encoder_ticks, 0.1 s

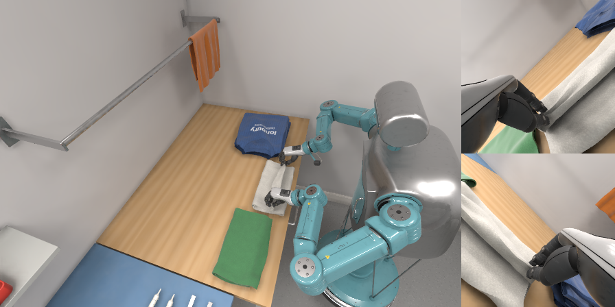R joints 78 47 -86 140 11 -90 85, 492 -137 831, 32 2 -95, 94 8 32, 0, tips 16 37 125, 21 51 126, 4 48 124. L joints 81 43 -88 138 12 -91 86, 497 114 832, 32 -3 -95, -94 9 -32, 0, tips 15 -36 125, 21 -52 126, 1 -51 126. Torso joints 177. Base. Camera 420 728 1730, 27 -67 -69, -94 -33 -6
2937,2588,1074,3645,2176,1028,3014,0,16,37,125,21,51,126,4,48,124,2969,2534,1047,3617,2186,1015,3032,0,15,-36,125,21,-52,126,1,-51,126,177,0,0,2048

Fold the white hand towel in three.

2921,2593,1053,3653,2134,1032,3024,0,20,76,103,18,23,111,5,38,118,2949,2535,1030,3625,2142,1012,3043,0,20,-76,103,18,-24,111,5,-38,117,177,0,0,2048
